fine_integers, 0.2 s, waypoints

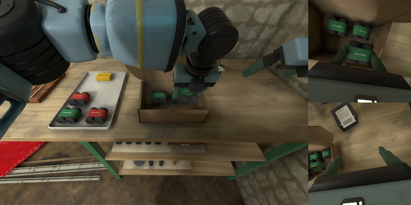R 547 -314 1005, 57 3 -82, 5 -100 0, 110. L 536 -92 919, 26 0 -96, 4 -100 1, 68. Base. Head 3 46. Camera 228 4 1195, 69 4 -72, 5 -100 0
54694,-31409,100460,-29851,-783,-9365,11000,53551,-9164,91931,31077,706,4175,6769,0,0,0,517,8106

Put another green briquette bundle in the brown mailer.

54685,-31395,100436,-29853,-782,-9362,11000,53645,-9058,87230,31073,697,4179,6509,8,-4,1,530,8123
